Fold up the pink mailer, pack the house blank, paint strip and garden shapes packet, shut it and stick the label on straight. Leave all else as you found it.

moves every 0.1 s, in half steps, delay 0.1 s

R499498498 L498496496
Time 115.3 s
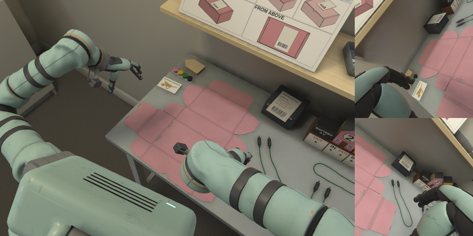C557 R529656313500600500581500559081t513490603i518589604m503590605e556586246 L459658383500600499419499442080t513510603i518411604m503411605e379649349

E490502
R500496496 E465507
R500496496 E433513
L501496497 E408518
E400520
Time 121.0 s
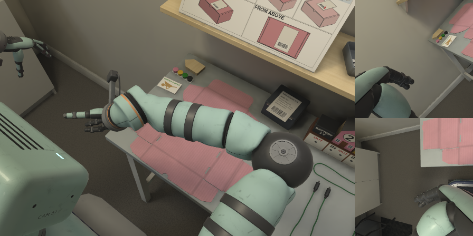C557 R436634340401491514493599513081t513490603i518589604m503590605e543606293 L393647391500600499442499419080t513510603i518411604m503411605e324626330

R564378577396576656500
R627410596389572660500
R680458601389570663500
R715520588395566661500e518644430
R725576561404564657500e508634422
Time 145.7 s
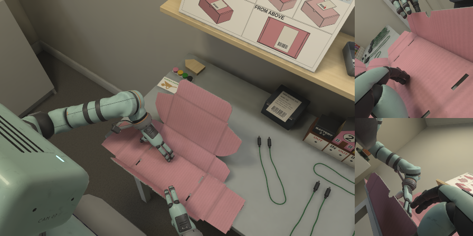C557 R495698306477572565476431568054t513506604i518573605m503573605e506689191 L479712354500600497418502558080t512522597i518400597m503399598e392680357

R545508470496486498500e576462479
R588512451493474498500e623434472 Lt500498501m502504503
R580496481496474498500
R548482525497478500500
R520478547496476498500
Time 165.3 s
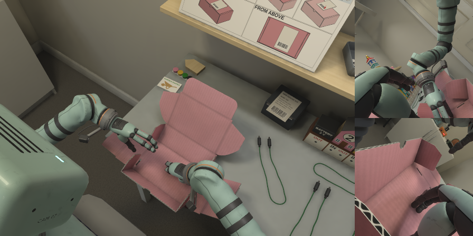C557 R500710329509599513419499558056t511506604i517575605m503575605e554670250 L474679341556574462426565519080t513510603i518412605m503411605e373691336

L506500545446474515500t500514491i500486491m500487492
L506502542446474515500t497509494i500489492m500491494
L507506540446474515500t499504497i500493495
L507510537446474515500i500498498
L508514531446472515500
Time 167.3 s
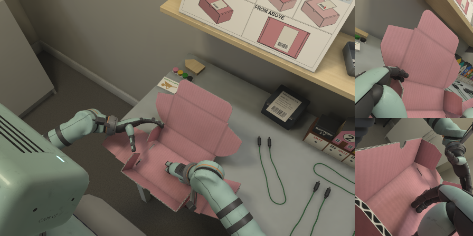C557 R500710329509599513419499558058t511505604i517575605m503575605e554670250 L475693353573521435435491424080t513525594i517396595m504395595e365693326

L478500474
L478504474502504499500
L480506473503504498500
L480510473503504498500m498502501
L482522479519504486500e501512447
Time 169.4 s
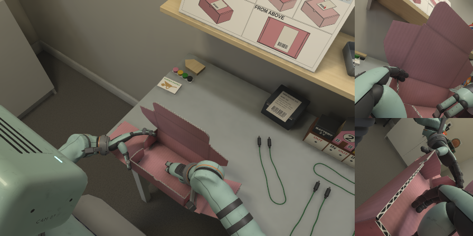C557 R501709329509599513419500559060t512503604i517576605m503576605e554669250 L472698345583523448444519419080t514527594i518396595m506395596e367697303

R496442495t500497500 Lt501498501m491503501
R495440494 Lm491503501
R500432490505498504500 Lt500498501m491503501
R512414479514496512500 Lt499498501m491503501
R526402468519494519500e530464439
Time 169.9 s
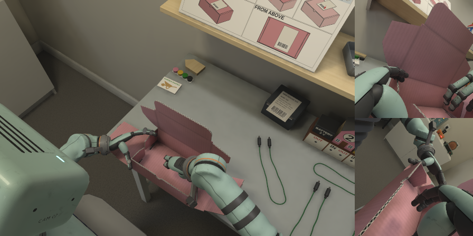C557 R501692327507598516418497558066t512500604i518578605m503578605e560659249 L472698345583523449444519419080t515526594i518396595m504395596e367697303

R544406458520494520500e526464417 Lt498498501m491504501
R561420451521494519500e519462394 Lm491504501
R576438445521494519500e506468379
R587456439520494520500e491482375 Lm491503501
R597478439520494520500e475500384
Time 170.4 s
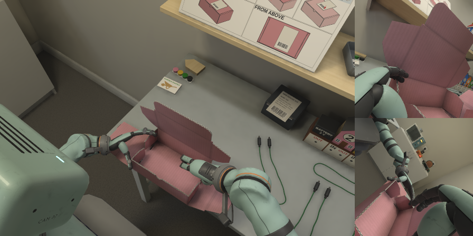C557 R516670315488593535418471550066t512500604i518578605m503578605e564651220 L472698345583523449444520419080t513525594i518396595m504395596e367697303

R600502444521494519500e463522406 Lt499499500
R603528447521496519500
R599554455521496519500 Lt499500500
R588578468521494519500
R573600481521494519500 Lt500501500i500503502m497502501
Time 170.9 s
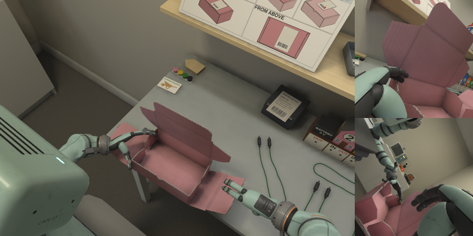C557 R542677301469580551424447537066t512500604i518578605m503578605e553662205 L472698345583523449445520419080t512525594i518396595m503395596e367697303

R555616497521496519500e456588545 Lt501498502i500505503m499502501
R527604510515498514500t500501500m500499500e457582553 Lt501497502i500503501m500502501
R493566518506498505500e470552537 Lt500496503i500504502m498504502
R471522521 Lt500496502
R465486523 Lt500498501m496503502
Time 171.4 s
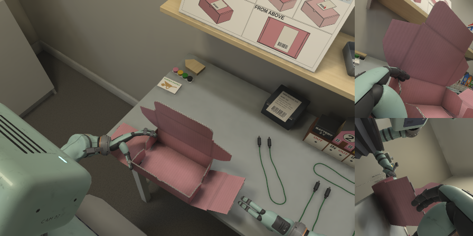C557 R550700303457567560430433526065t512500604i518578605m503578605e545679214 L473698345583523449444519419080t513525595i518401598m508396596e367698303

R462466526
R454456531 Lt499500500i500499500
R446456537
R442462542
R440472544501500502500
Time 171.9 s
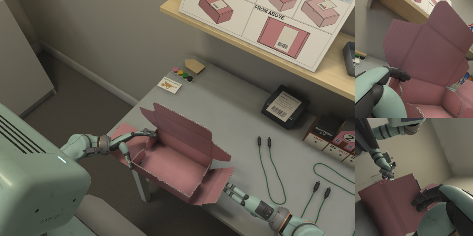C557 R537690312458568560430434527064t512501604i518578605m503577605e544680217 L473698345583523449444518419080t513524595i518401598m507396597e367697303

R437482543
R442492540
R452502533
R463516527503498498500i499500501m500501500
R471528524505496494500
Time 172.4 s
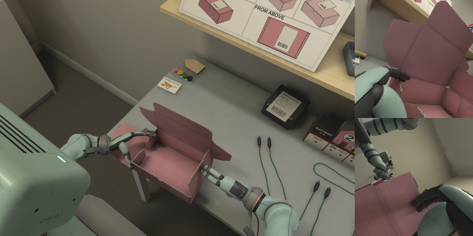C557 R522689322458568560430433526064t512501604i518578605m503577605e540685224 L473698345583523449444518419080t512524595i518401598m508396597e367697303

R474530522506496488500t500502500i499496500m500499500 L499502498495500504500
R477526519504502482500t500508500i500491500m500496500 L495502494494500505500
R479522515501508477500t501517500i500485500m500493500 L492504493t500501499i500498498m496500500
R481520511500510473500t502529497i500479499m500489499 L495502496494500502500i500495497
R484514509499508476500t500497500i500501500m500500501 Li500495496m494499499
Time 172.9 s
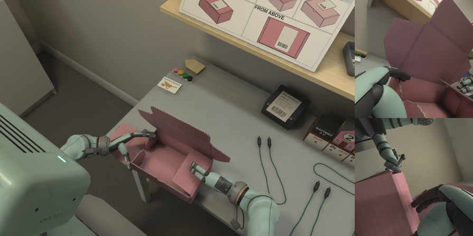C557 R516696327469571563421443524048t513511605i517571605m503573605e536689226 L472698344582523448444516419080t512525594i518401598m508396596e366697302

R492506506499506486500t500490500m500503501
Rt501486500i501508500 Lt501500500m493501500
R497500500500500500500t500492500i501505500m500502500 Lm494502501
Rt500498500
Rt500501500 Lm493502501
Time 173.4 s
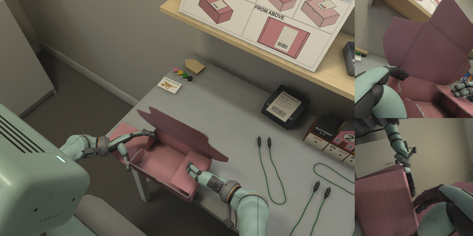C557 R515698328477573564417451527060t513503605i517576605m503574606e536689226 L472698344582523448444516419080t512526594i518396594m508394595e366697302

R500498500i501500500 Lt501499501
R502500506499498496500t500503500m500498500 Lm492503502
R507508520498496484500t500506500i500495500m500498499 L499504496m492503502
R508514524497500472500t500506500m500498499 L498504494494500502500t502500500m491503501
R502516513496508471500t500506500i500493501m500497500 Lt501500500m491504501
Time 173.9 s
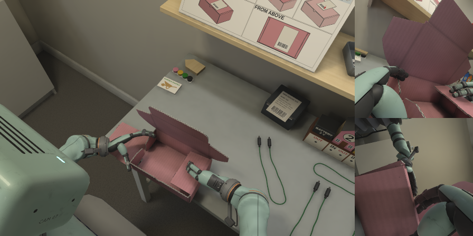C557 R516700331482575563413457526055t513507605i518577605m503572605e538688230 L471698344582523448444516419080t513525594i518396594m507395595e366697302

R497516502496514471500t500505500i500493501m500497500 Lt500501500m490503501
R496516498499516471500t500504500i500493500m500496500 L498504501495500504500t499500500
R498514497500516473500t500504500i500494500m500496500 Lm490502501
R501512494499516476500t500504500i500494500m500496500 Lm489502501
R504512495501516477500t500505499i500493500m500496500
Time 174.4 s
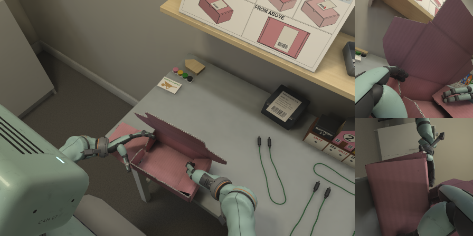C557 R517704331511577563410481538042t513514605i517570605m503567605e535690227 L471698343582523448444516418080t513525594i518396594m506396596e366697302

R504512495501514477500t500506499i500492500m500495500 Lm488502501
R502510496499520481500t500508498i500492499m500495499
R504506499494532485500t500508499i500492499m500494500 Lm488502500
R507502502493534488500t500508498i500492498m500494499
R505500504497520492500t501508499i500492499
